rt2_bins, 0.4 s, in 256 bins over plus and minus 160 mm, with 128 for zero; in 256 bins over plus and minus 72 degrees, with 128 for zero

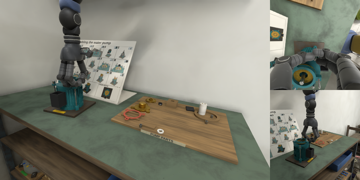R 640 -128 128, -1 0 -100, -100 7 0, 0, tips 0 -12 159, 15 2 155, -15 13 161. Base. Camera 141 -498 303, 93 20 -30, 22 -97 4

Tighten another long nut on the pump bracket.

0 125 129 128 128 128 95 255 128 132 126 128 125 128 128 124 126 128 128 128
